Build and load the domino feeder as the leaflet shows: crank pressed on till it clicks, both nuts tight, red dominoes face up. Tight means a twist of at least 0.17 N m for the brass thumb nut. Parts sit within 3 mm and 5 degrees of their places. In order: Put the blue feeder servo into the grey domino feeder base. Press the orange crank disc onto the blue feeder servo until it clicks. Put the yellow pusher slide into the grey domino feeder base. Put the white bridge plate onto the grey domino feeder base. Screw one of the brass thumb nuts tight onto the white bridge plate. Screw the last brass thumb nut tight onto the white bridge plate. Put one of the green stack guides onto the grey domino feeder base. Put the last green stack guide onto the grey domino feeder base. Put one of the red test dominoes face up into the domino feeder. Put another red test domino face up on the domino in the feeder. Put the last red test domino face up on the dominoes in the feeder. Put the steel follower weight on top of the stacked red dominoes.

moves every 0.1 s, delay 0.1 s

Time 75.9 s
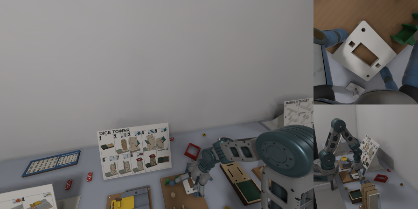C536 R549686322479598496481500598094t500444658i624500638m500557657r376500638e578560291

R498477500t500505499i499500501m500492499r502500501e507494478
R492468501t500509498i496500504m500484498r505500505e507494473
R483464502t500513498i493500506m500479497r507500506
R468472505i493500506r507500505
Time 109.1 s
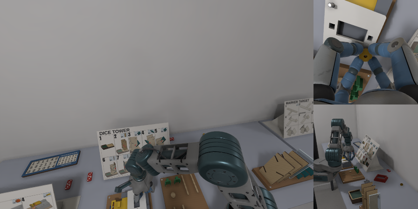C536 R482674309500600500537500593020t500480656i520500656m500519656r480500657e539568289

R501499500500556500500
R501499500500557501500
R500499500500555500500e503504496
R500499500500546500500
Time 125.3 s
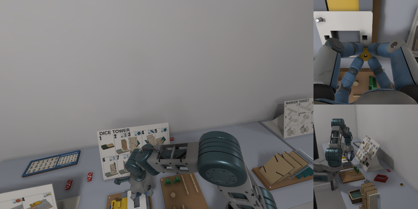C536 R482674309500600500562500579019t500481656i519500657m500519656r481500657e539568289

R501499500500523500500
R501499500500522500500
R501498500500522500500t500511495i482500491m500483491r519500490
R501498500500521500500t500509496i484500492m500485492r516500492
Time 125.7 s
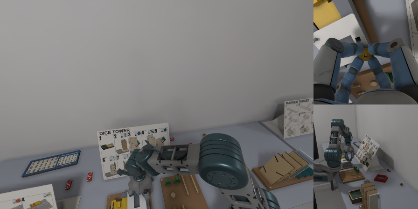C536 R482674309500600500587500550019t500481656i519500657m500519656r481500657e539569289

R501499500500521500500t500511495i482500490m500483491r519500490
R501499500500521500500t500513494i480500489m500481489r521500489
R501498500500522500500i479499488m500480489r522499488
R501498500500522500500
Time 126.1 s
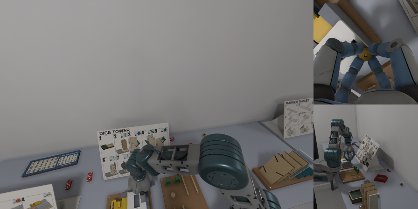C536 R482674309500600500598500521019t500481656i519500657m500519656r481500657e539569289

R501499500500520500500i479499488r522499488
R500499500500513500500
hold
hold
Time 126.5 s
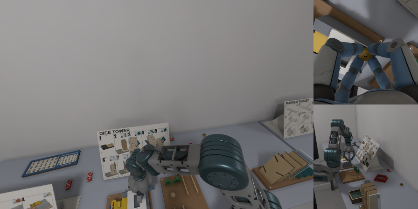C536 R482674309500600500600500494019t500481657i519500657m500519656r481500657e539569288

hold
hold
R500498500
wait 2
Rt500507497i489499495m500490495r511499495
Rt500499500i501500500m500499500r501500500
Rt500498500i502500500m500502500r498500500
R500498500t500496500i504500500m500504500r496500500
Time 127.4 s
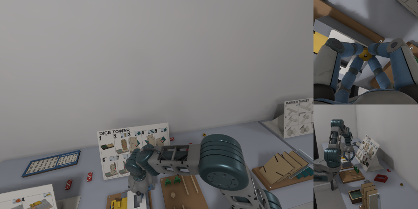C536 R482674309500600500600500494021t500480657i520500657m500520657r480500658e539569288

Rt500493500i507500500m500507500r493500499
Ri507500500m500507500r493500499
Rr495500500
hold
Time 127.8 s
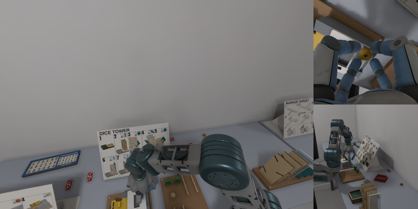C536 R482673309500600500600500493034t500473657i526500657m500526657r474500657e539569288

R501494500
R501482500
R505471499500499500500
R511466498500496500500
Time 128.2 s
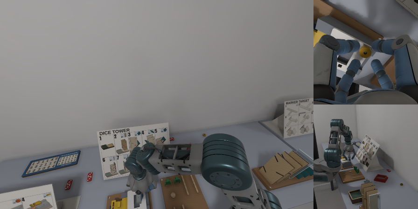C536 R483670309500600500600500493037t500472657i528500657m500529657r471500657e541568288

R520472497500493500500
R529486498500490500500
R538499505500486499500
R544505516500481499500
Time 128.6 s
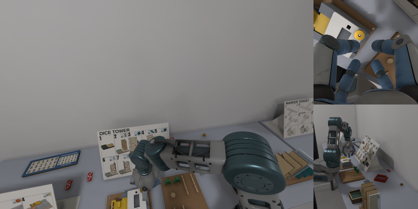C536 R491659308499600500600501503038t500472657i528500657m500529657r471500657e551562284

R546508525500477500500
R545508530500475500500e520500500
R544508532500473499500
R543507532500472499500
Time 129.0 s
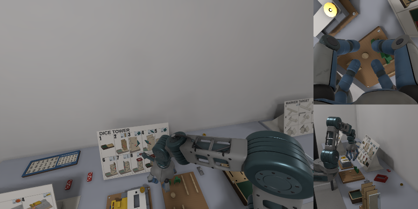C536 R510662318499600500594501535038t500472657i528500657m500529657r471500657e561559283

R541507533500471500500
R540507533500470500500
R539507532500469499500
R538507533501469499500
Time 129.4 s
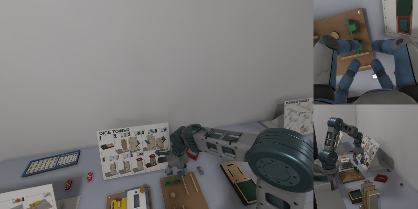C536 R528665332499600499571501571038t500472657i528500657m500529657r471500657e567560286

R538507533501469500500
R538507532500469500500
R538506533500469500500
R537506533501469499500
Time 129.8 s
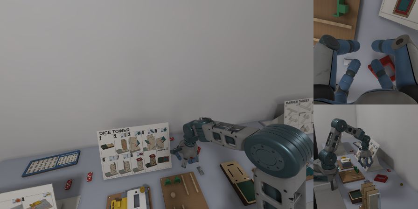C536 R544668346500600499532501595038t500472657i528500657m500529657r471500657e571562293

R537507533501469499500
R538507534501469500500
R538507535501470500500e513516522
R538507535501470500500e514518522
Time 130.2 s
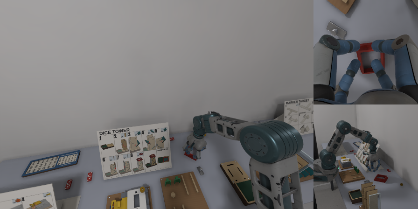C536 R561671360500600499486501599038t500472657i528500657m500529657r471500657e576566302

R538507536501471499500e513519523
R537507538501472499500
R537507540500474500500
R538507542500475500500
